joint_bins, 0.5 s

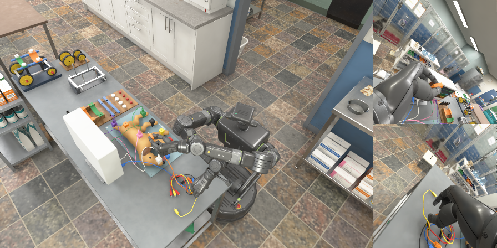R joints 126 2 -96 93 -105 88 -92, 508 85 111, 2 -11 -99, 100 3 2, 14, tips 15 26 124, 15 67 125, 6 43 74, -10 41 67, -21 39 60. L joints 149 8 -112 70 98 -12 126, 612 -171 465, 9 -99 -9, -100 -9 1, 1, tips 16 -35 124, 16 -56 126, 7 -45 63, -10 -43 56, -22 -41 51. Torso joints 151. Base. Camera 1029 454 1446, -46 -45 -76, -73 68 5

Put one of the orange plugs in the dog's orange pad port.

95 120 130 81 98 125 76 36 128 128 128 128 128 128 128 128 128 128 128 128 128 128 128 128 128 128 128 128 128 129 0 127 128 128 128 128 128 128 128 128 128 128 128 128 128 128 128 128 128 128
